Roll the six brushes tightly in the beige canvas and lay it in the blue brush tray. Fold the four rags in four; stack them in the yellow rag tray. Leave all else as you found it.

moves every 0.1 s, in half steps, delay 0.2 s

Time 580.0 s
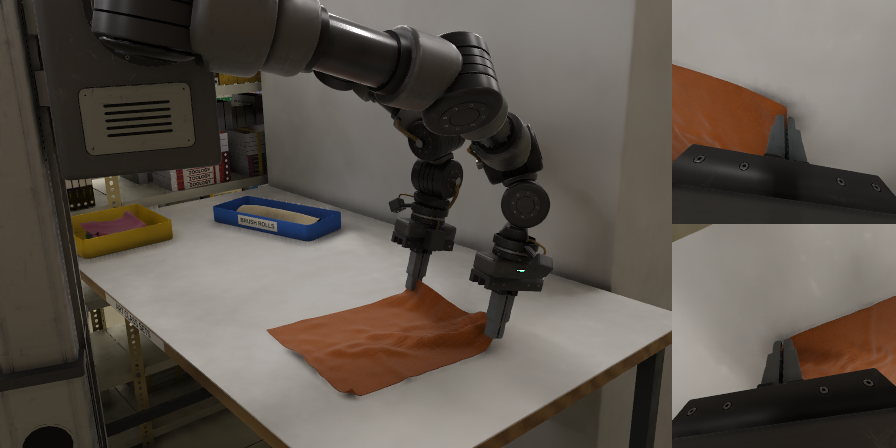C517 R559622487478597490413476457002e537519457 L533622540478597490587524543002e504514567

R506508505502500496500 L508506504502500496500
R505504504502500496520 L504502502502500496519
R505500504502500496500 L505500504504500495500
R508498504502500493504 L508498504504500495504
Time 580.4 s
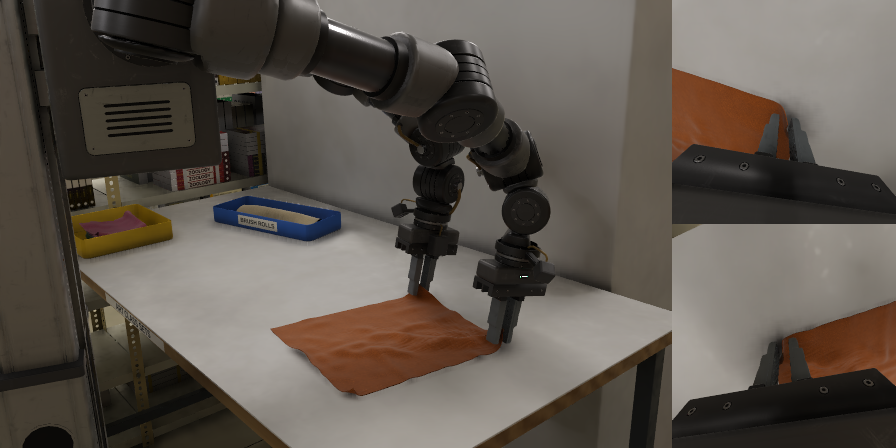C517 R561625489482598491412480457022e535521458 L535625541481598491588521543021e504516565

R513498507504500492500 L515498506504500492500
R523496510506500488500 L521496511506500488500
R527492512507500487500 L525492513506500485500
R527484512507500487504 L525484513506500485504
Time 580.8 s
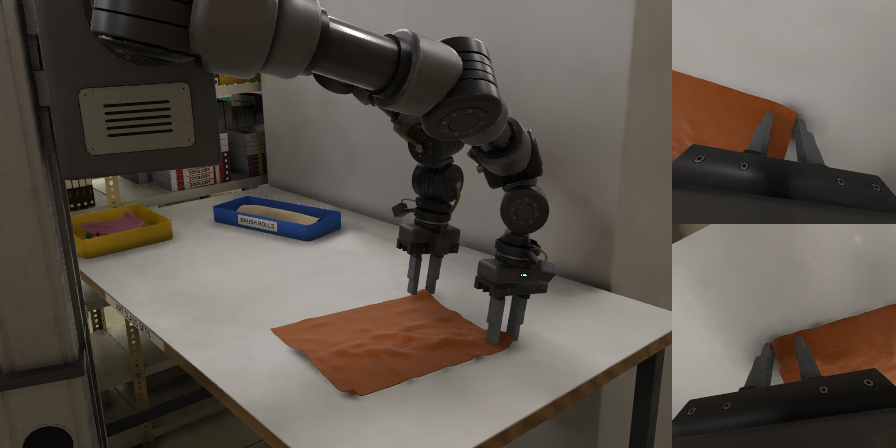C517 R563624490486599494411485457030e537520457 L537625542486599493589516543030e504516566

R517470509506500488500 L517470509506500488500
R509458505504500489500 L511458504505500491500
R503464500 L504466502
R500484500
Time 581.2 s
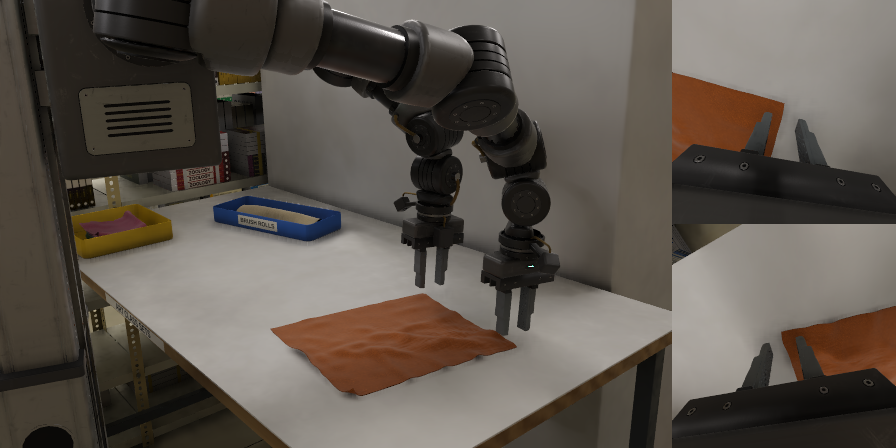C517 R568620492495600498410495456034e540517453 L542621544495600498590506544034e503512569

hold
hold
hold
R488490494502496499500 L496484498500508497500
